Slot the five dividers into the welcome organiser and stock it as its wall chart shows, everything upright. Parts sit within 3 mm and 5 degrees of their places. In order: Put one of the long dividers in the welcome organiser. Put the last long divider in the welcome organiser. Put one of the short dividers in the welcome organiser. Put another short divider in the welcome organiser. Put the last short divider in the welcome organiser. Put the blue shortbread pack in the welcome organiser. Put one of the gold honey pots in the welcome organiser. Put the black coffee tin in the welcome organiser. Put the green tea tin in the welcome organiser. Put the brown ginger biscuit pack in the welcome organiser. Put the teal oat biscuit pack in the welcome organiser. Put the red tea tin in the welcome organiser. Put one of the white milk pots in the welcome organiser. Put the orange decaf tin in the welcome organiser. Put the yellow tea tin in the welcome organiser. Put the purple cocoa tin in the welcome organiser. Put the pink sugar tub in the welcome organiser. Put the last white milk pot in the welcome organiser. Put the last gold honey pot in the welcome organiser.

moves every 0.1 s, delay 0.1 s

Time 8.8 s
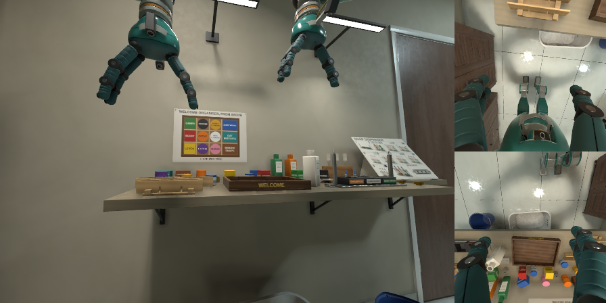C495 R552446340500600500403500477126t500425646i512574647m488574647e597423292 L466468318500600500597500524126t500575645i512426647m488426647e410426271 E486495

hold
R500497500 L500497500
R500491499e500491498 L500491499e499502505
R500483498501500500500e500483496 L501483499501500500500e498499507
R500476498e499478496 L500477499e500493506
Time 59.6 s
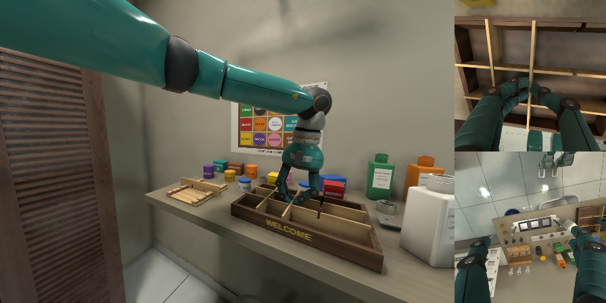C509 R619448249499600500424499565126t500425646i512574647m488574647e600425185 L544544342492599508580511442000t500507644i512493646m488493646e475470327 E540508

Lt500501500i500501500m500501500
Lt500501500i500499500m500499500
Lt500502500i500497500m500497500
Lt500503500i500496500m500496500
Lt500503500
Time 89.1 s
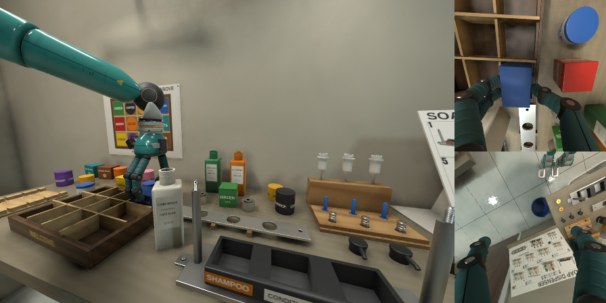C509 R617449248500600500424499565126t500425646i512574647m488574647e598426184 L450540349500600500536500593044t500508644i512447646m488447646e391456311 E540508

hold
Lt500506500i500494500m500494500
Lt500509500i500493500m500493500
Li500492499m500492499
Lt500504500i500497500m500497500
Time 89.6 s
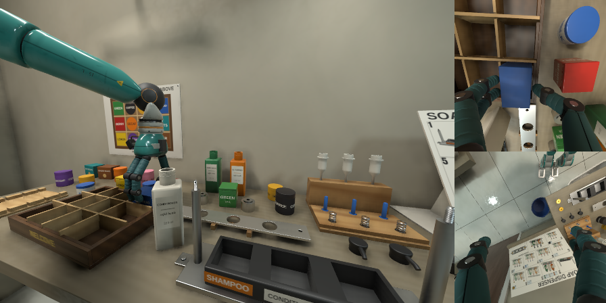C509 R617449248499600500424499565126t500425646i512574647m488574647e598426184 L450540349500600500536500593057t500515644i512441646m488441646e391456311 E540508

L500500500t500499501i500501501m500501501
hold
Lt500498501
hold
Li500501500m500501500
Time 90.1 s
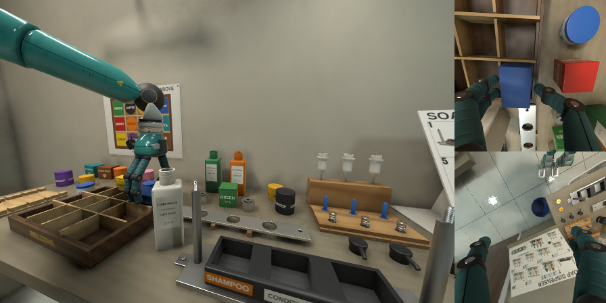C509 R617449248500600500424499565126t500425646i512574647m488574647e598426184 L450540349500600500535500593055t500514645i512442647m488442647e391456311 E540508

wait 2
L500494500
L501486500
L505474500500498500500
L511466500500495500500
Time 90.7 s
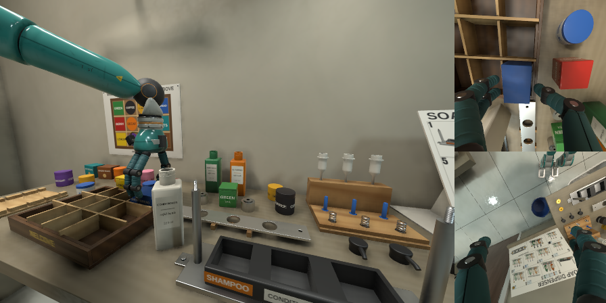C509 R617449248500600500424499565126t500425646i512574647m488574647e598426184 L451534349500600500535500594055t500514645i512442647m488442647e390455310 E540508

L522467499500490500500
L533475499500485500500
L545487500500480500500
L553496501500477500500
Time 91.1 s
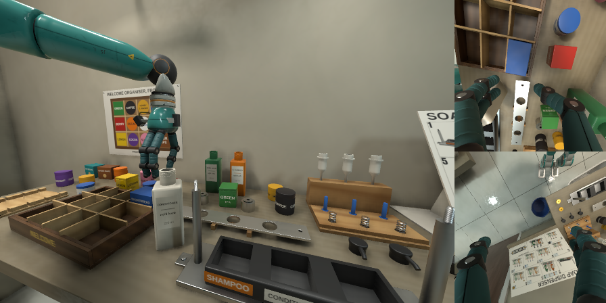C509 R617449248500600500424499565126t500425646i512574647m488574647e598426184 L461523349500600500518500598055t500514645i512442647m488442647e394455313 E540508

L557500502500475500500e545512530
L558500504500474500500e550509527
L559500507500474500500
L560500509501474500500
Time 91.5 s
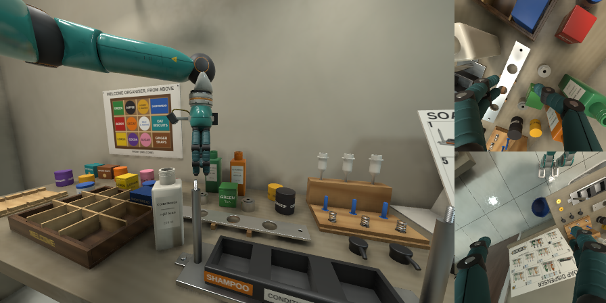C509 R617449248500600500424500565126t500425646i512574647m488574647e598425184 L489523350500600500477500597055t500514645i512442647m488442647e418461327 E540508

L561501512501474500500
L562500516501475500500
L563501518501475499500
L562503519501475499500
